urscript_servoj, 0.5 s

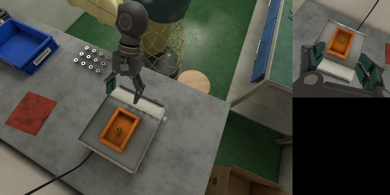R joints 146 61 38 118 78 77 89, 712 -444 281, 42 -33 -85, -62 -78 -1, 90. Torso joints 596. Camera 936 -433 732, -38 12 -92, 31 95 0
servoj([2.5426, 1.0729, 0.6699, 2.0581, 1.3633, 1.3362, 1.5479])
rq_move(51)
set_torso([0.596])

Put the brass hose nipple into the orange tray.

halt
